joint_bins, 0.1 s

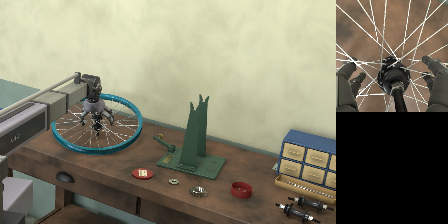R joints 7 135 167 2 -61 77, 945 -102 83, 48 -3 -88, 7 -99 8, 126, tips 19 -76 145, 18 67 145, -18 72 144, -18 -65 146. Torso joints 849. Camera -943 -600 831, 94 9 -33, 12 -99 10

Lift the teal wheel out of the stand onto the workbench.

128 128 128 128 128 128 255 128 129 129 128 128 128 128 128 129 128 127 128 128
